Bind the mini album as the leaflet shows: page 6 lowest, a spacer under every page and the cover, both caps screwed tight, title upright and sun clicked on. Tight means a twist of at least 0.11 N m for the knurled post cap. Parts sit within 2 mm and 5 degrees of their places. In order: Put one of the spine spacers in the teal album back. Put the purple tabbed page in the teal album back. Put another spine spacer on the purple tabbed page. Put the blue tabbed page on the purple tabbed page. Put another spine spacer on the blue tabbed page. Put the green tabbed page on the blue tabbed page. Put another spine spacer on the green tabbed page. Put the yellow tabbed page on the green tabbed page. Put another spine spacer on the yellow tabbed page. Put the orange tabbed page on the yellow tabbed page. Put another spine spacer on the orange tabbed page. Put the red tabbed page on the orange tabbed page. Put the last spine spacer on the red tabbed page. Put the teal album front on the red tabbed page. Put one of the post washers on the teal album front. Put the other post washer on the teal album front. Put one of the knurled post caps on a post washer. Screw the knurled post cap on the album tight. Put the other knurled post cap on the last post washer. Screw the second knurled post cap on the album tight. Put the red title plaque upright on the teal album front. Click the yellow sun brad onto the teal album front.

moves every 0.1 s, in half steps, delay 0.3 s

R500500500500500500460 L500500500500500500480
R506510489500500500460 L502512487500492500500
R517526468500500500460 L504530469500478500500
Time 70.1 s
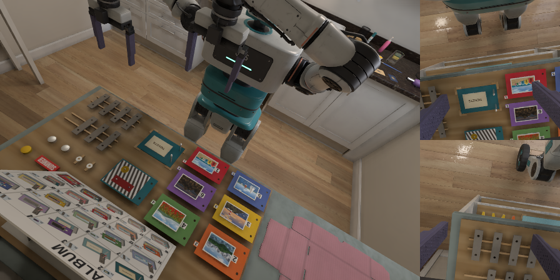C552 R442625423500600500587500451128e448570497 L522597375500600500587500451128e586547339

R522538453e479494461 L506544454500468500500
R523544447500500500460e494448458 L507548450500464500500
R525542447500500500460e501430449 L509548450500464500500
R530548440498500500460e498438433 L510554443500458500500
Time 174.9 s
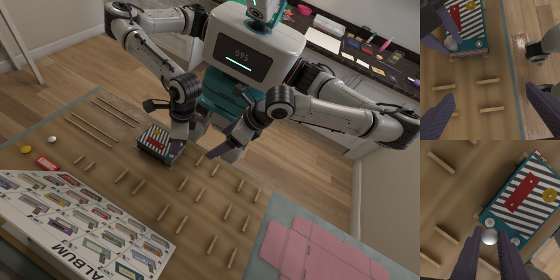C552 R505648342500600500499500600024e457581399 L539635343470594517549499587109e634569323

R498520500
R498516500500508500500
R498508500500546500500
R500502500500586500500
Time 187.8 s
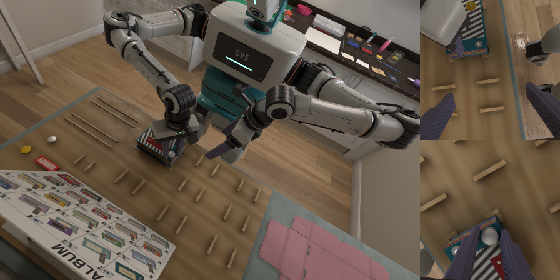C552 R503657341499600500412500452031e456587399 L539635343470594517549499587109e634569323

hold
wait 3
R500500500500546500500e498494502
R500500500500592500500
R500500500500610500500
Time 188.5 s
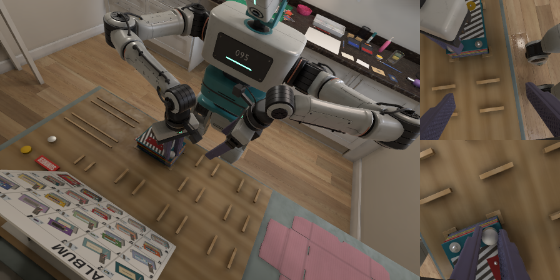C552 R503657341499600500414500450024e456587399 L539635343470594517549499587109e634569323

R500500500500610500500e498494502
R500500500500610500500
R500500500500612500500
R500500500498612500500e498494502
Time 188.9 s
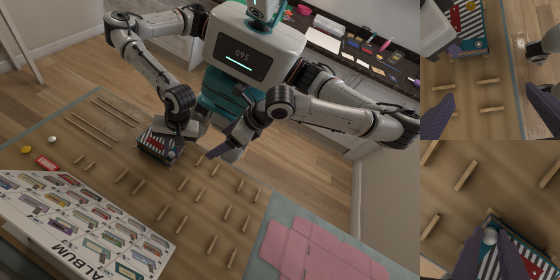C552 R503657341500600500401500512024e456587399 L539635343470594517549499587109e634569323

R500500500498612500500
R500500500500612500500
R500500500500610500500e502490500
R500500500500610500500
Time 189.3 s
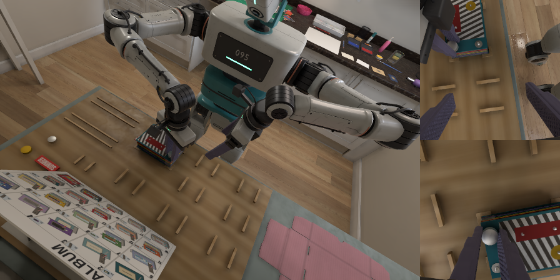C552 R503657341500600500442500582024e456586399 L539635343470594517549499587109e634569323

R500500500500612500500
R500500500500612500500
R500500500500610500500e502490500
R500500500500610500500
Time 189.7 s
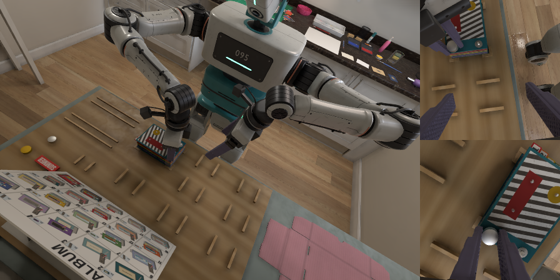C552 R503657341500600500522500598024e456584399 L539635343470594517549499587109e634569323

R500500500500612500500
R500500500500612500500e502490500
R500500500500610500500
R500500500500610500500
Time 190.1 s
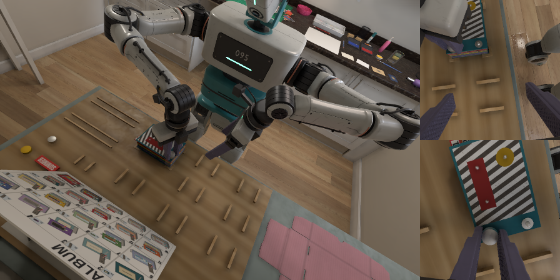C552 R503657341500600500587500550024e456583399 L539635343470594517549499587109e634569323

R500500500500612500500
R500500500500612500500e500488502
R500500500500612500500
R500500500500610502500
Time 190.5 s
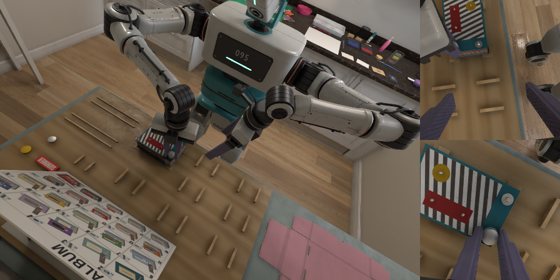C552 R503657341500600500591500459024e456582399 L539635343470594517549499587109e634569323

R500500500500610500500e504488499
R500500500500612500500
R500500500500612500500
R500500500500610500500
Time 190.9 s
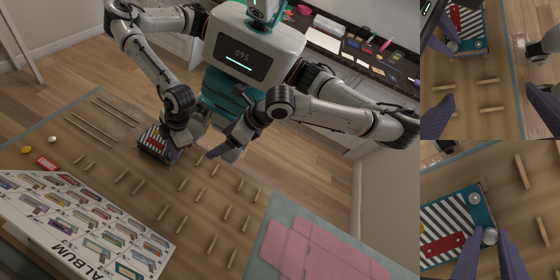C552 R503657341500600500541500409024e457580399 L539635343470594517549499587109e634569323

R500500500500604500515e504486499
R500500500500568500507
R500500500500526500500
R500500500500506500500
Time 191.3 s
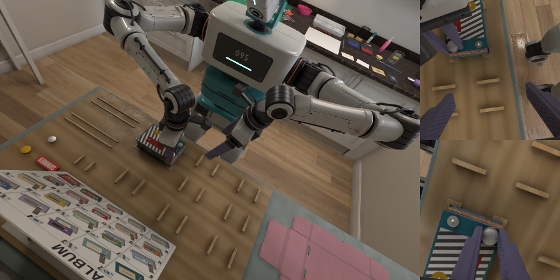C552 R503657341500600500452500412024e457577399 L539635343470594517549499587109e634569323

hold
hold
hold
hold
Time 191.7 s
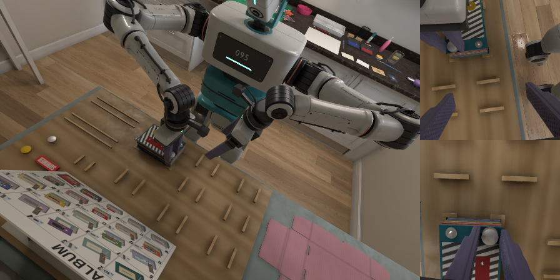C552 R503657341500600500442500419031e457576399 L539635343470594517549499587109e634569323

R500500500500454500500
R500500500500406500500
R500500500500390500500e498508500
R500500500500390500500
R500500500500388500500
R500500500500388500500e500508498
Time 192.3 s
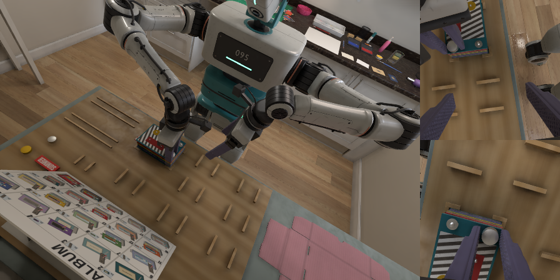C552 R503657341500600500472500404031e457578399 L539635343470594517549499587109e634569323

R500500500500390500500
R500500500500390500500
R500500500500388500500e500510498
R500500500500388502500
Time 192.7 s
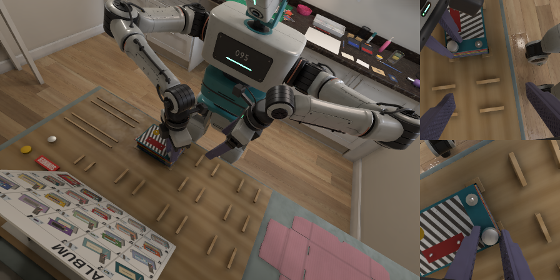C552 R503657341500600500553500415031e456580399 L539635343470594517549499587109e634569323

R500500500500390502500e502504498
R500500500500390500500
R500500500500388500500
R500502500500388500500e502504498
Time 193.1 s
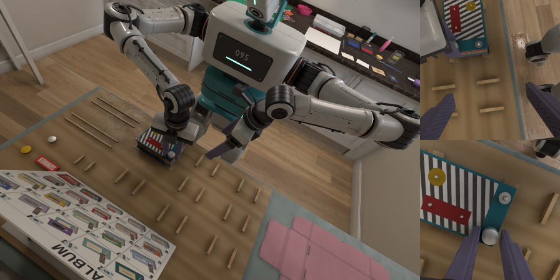C552 R503657341500600500600500492031e456582399 L539635343470594517549499587109e634569323

R500500500500390500500
R500498500500390500500
R500500500500388500500
R500500500500388500500e500502500
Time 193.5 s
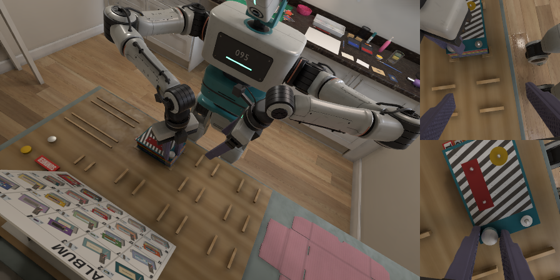C552 R503657341500600500573500569031e456584399 L539635343470594517549499587109e634569323

R500502500500390500500
R500500500500390500500
R500500500500390500500e500500500
R500500500500388500500
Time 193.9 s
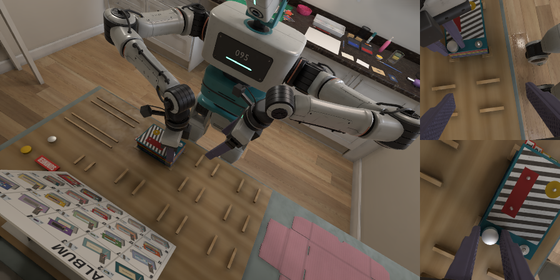C552 R503657341500600500508500600031e456585399 L539635343470594517549499587109e634569323

R500500500500388500500
R500500500500390500500
R500500498498390500500e500498500
R500500500500388500500
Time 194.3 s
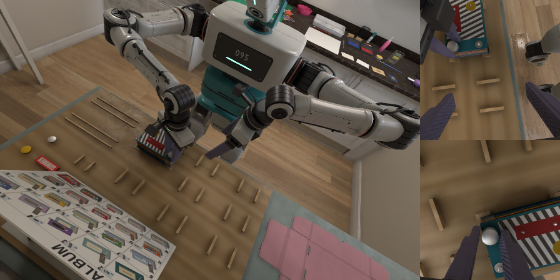C552 R503657341500600500432500573031e456585399 L539635343470594517549499587109e634569323

R500500500500388500500
R500500500500396500469
R498500502500434500500
R500500500500474500500
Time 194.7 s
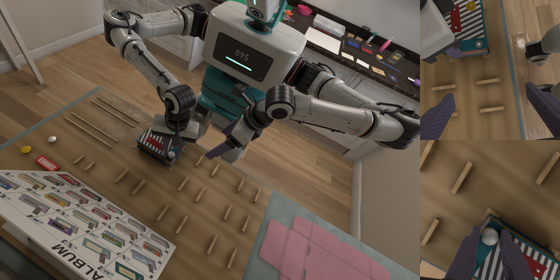C552 R503657341499600500400499498031e456586399 L539635343470594517549499587109e634569323

hold
hold
hold
hold
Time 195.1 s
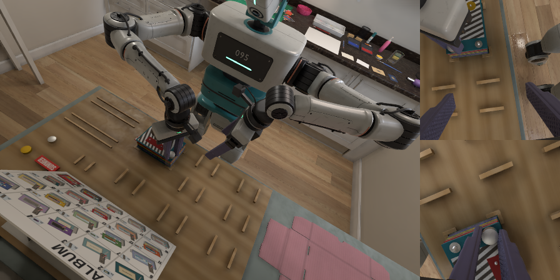C552 R503657341499600500414499449024e456588399 L539635343470594517549499587109e634569323

R500500500500546500500e498492502
R500500500500592500500
R500500500500610500500
R500500500500610500500e498494502
R500500498500612500500
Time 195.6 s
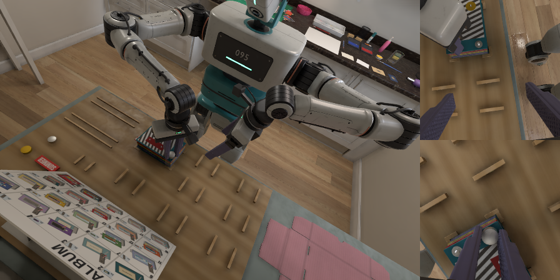C552 R503657341500600500402500481024e456587399 L539635343470594517549499587109e634569323

R500500498500612500500
R500500498498610500500e498496502
R500500500498610500500
R500500500500612500500e502490500
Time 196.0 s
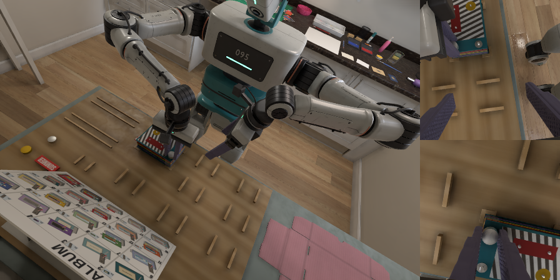C552 R503657341500600500420500560024e456586399 L539635343470594517549499587109e634569323

R500500500500612500500
R500500500500612500500
R500500500500610500500
R500500500500610500500e498492502
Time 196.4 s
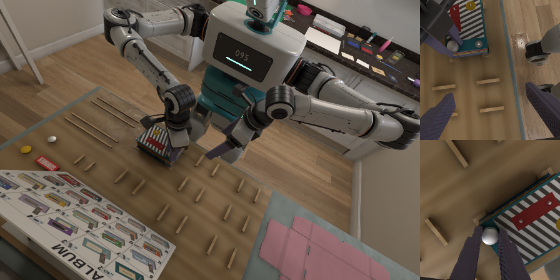C552 R503657341500600500480500598024e456585399 L539635343470594517549499587109e634569323

R500500500500612500500
R500500500500612500500
R500500500500610500500e502492500
R500500500500610500500
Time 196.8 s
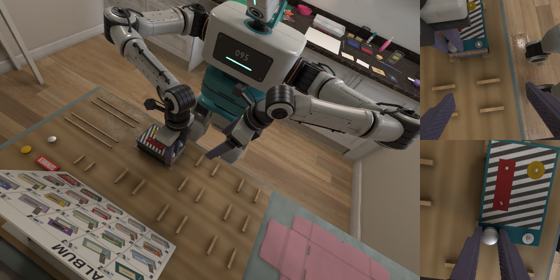C552 R503657341500600500567500574024e456584399 L539635343470594517549499587109e634569323

R500500500500612500500e502490500
R500500500500612500500
R500500502500610500500
R500500502500610500500e502492500
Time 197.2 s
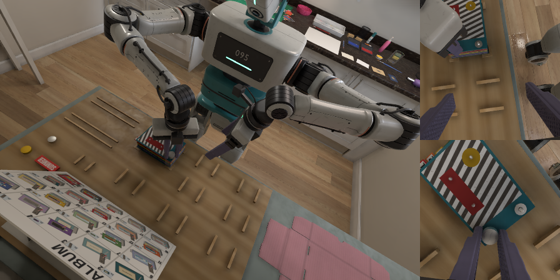C552 R503657341500600500599500510024e456583399 L539635343470594517549499587109e634569323

R500500500500612500500
R500500500500612500500e504486499
R500500500500612500500
R500500500500610500500
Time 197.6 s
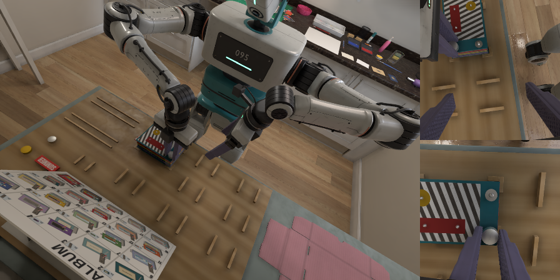C552 R503657341500600500574500433024e456581399 L539635343470594517549499587109e634569323

R500500500500610500500e502492500
R500500500500612500500
R502500500500604500514e504488499
R502500500500566500507
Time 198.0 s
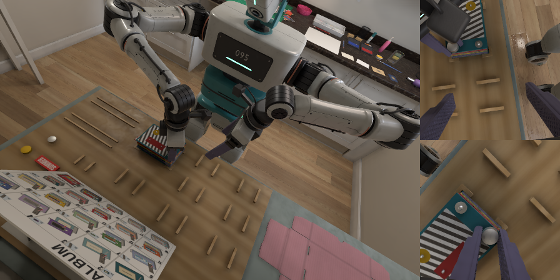C552 R503658341500600500501500400024e457579399 L539635343470594517549499587109e634569323

R500500500500526500500
R500500500500506500500
hold
hold
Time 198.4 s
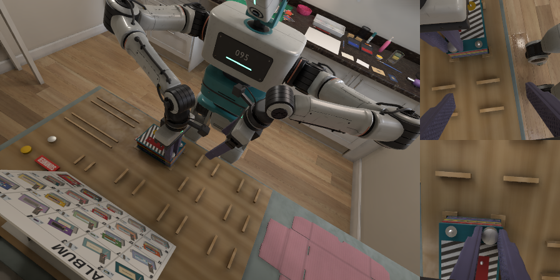C552 R503658341500600500443500418025e457577399 L539635343470594517549499587109e633569323

hold
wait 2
R500500500500454500500
R500500500500408500500
R500500500500390500500e498508500
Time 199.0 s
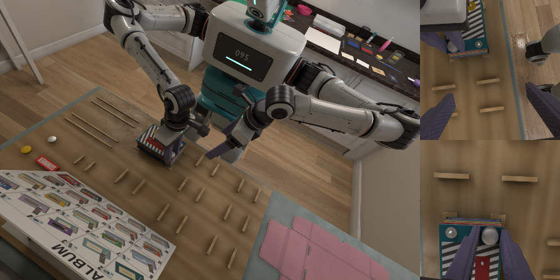C552 R503658341500600500442500418031e457577399 L539635343470594517549499587109e634569323

R500502500500388500500
R500500500500388500500
R500500500500390500500e498506500
R500500500500390500500
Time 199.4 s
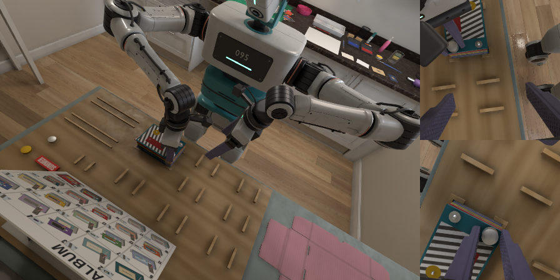C552 R503658341500600500493500400031e457579399 L539635343470594517549499587109e634569323

R500500500500390500500
R500500500500388500500e502504498
R500500500500388502500
R500500500500390502500
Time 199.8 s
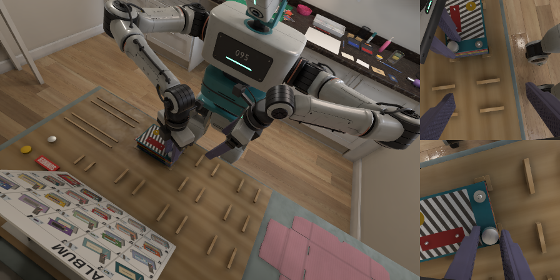C552 R503657341500600499569500428031e456581399 L539635343470594517549499587109e634569323

R500500500500390500500
R500500500500390500500e498508500
R500500500500388500500
R500500500500388500500e502502498
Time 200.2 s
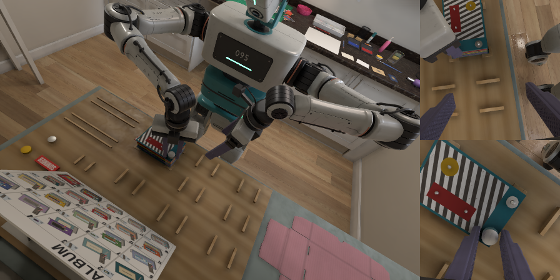C552 R503658341500600500600500503031e456582399 L539635343470594517549499587109e634569323

R500500500500390500500
R500500500500390500500
R500500500500390500500e500502500
R500500500500388500500
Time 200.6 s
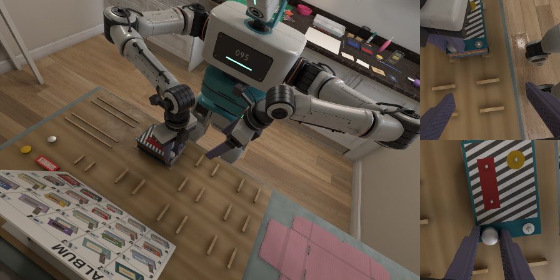C552 R503658341500600500565500576031e456584399 L539635343470594517549499587109e634569323

R500500500500388500500
R500500500500390500500
R500500500498390500500e500498500
R500500500498388500500
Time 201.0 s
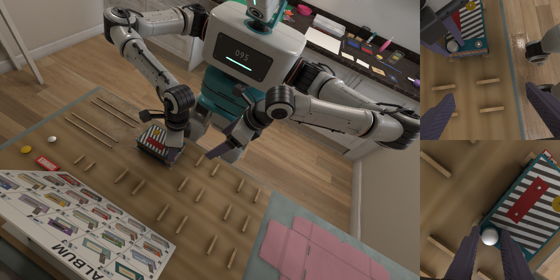C552 R503657341500600500477500597031e456586399 L539635343470594517549499587109e634569323

R500500500500388500500
R500502500500390500500
R500500498500390500500e500500500
R500500500500390500500
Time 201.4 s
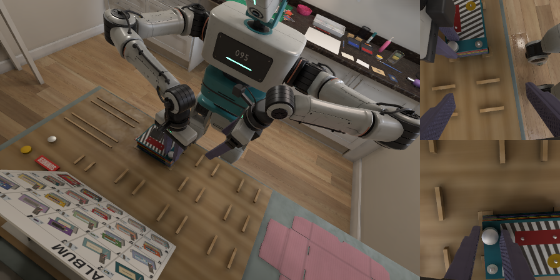C552 R503658341500600500412500548031e456587399 L539635343470594517549499587109e634569323

R500500500500396500469
R500500502500432500500
R500500500500474500500
hold
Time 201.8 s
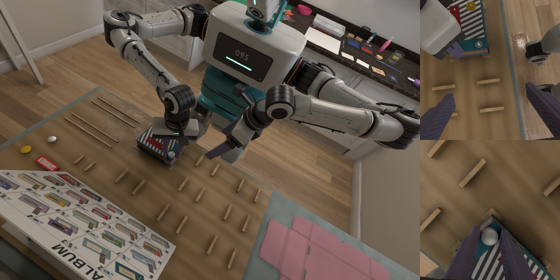C552 R503658341500600500405500469031e456587399 L539635343470594517549499587109e634569323

hold
R500500500500500500500
hold
hold
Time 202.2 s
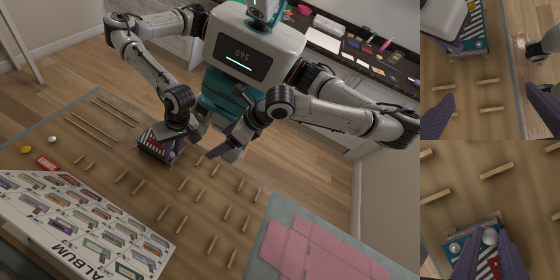C552 R503658341500600500414500450024e455588399 L539635343470594517549499587109e634569323

R500500500500544500500e500496500
R500500500500590500500
R500500500500606500500e504492497
R500500500500606500500
R500500500500608500500
R500500500500608500500e500496500
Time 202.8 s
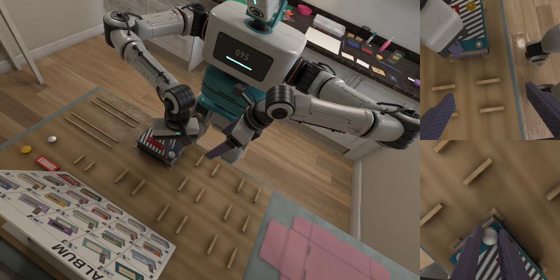C552 R503658341500600500400500500024e456587399 L539635343470594517549499587109e634569323

R500500500500608500500
R500500500500606500500
R500500500500606500500e504492497
R500500500500608500500
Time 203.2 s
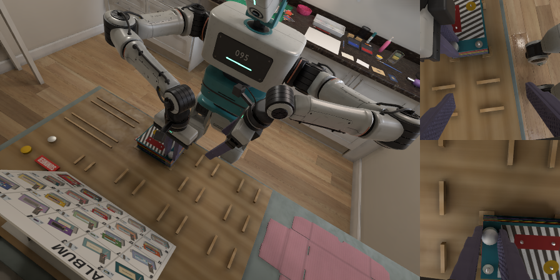C552 R503658341500600500424500565024e456586399 L539635343470594517549499587109e634569323

R500500500500608500500
R500500500500608500500e498494502
R500500500500608500500
R500500500500606500500
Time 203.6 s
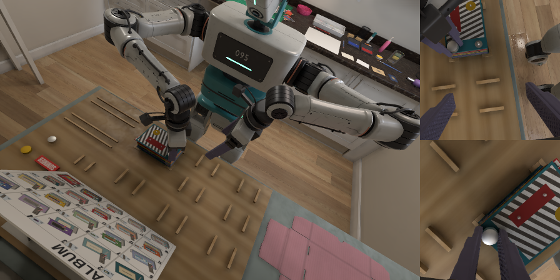C552 R503658341500600500494500600024e456585399 L539635343470594517549499587109e634569323

R500500500500606500500e502492500
R500500500500608500500
R500500500500608500500
R500500500500608500500e504492497
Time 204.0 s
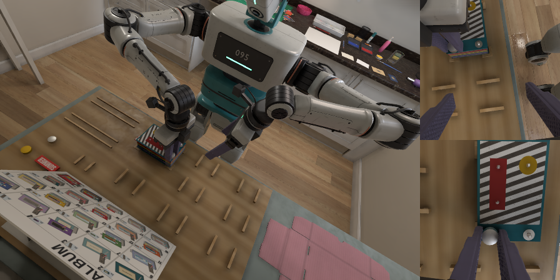C552 R503658341500600500575500566024e456584399 L539635343470594517549499587109e634569323

R500500500500608500500
R500500500500608500500
R500500500500608500500e502490500
R500500500500600500500
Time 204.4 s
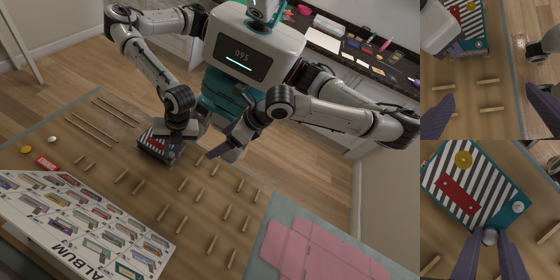C552 R503658341500600500600500502024e456583399 L539635343470594517549499587109e634569323

R500500500500564500500
R500500500500524500500
hold
hold
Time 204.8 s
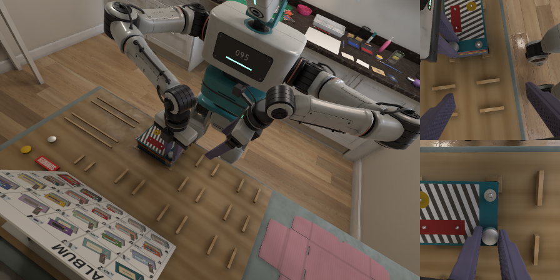C552 R503658341500600500573500432024e456581399 L539635343470594517549499587109e634569323

R500500500500500500514
R500500500500500500510
hold
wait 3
R500498500
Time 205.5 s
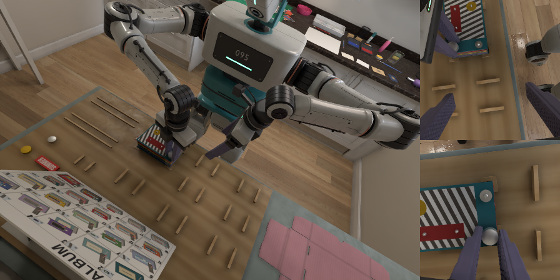C552 R503658341500600500572500430034e456581399 L539635343470594517549499587109e634569323

R500484500
R496466503
R484452513500496500500
R464450527500490500503
R441468543500484500500e455482555
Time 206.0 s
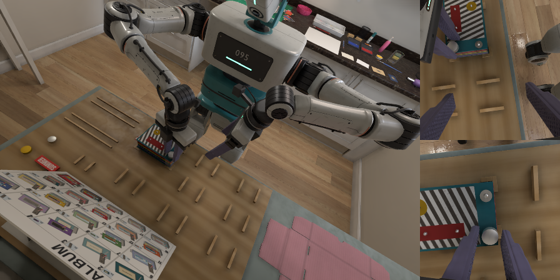C552 R503655341500600500572500430034e456580400 L539635343470594517549499587109e634569323

R424492561500478500500e444492573
R419502566502476500500
R417502566502478500500
R416502564502478502500
